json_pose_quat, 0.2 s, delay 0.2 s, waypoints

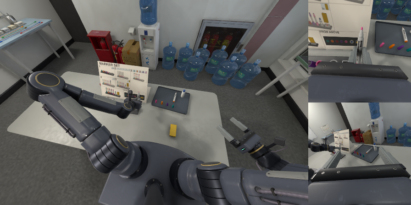R 313 -279 288, 73 68 -11, 64 -73 -24, 110. L 447 245 132, 80 1 -61, 0 -100 -2, 14. Base. Head 14 56. Camera 41 17 760, 54 14 -83, 24 -97 0
{"right": {"position": [0.313, -0.279, 0.288], "rotation": [0.319, -0.722, -0.186, -0.585], "gripper": 0.110}, "left": {"position": [0.447, 0.245, 0.132], "rotation": [0.008, -0.896, 0.005, -0.444], "gripper": 0.014}, "base": [0.000, 0.000, 0.000], "head": [0.245, 0.977]}

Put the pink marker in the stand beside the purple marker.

{"right": {"position": [0.313, -0.280, 0.287]}, "left": {"position": [0.395, 0.326, 0.127], "rotation": [0.013, -0.814, -0.009, -0.581], "gripper": 0.000}, "head": [0.243, 0.977]}
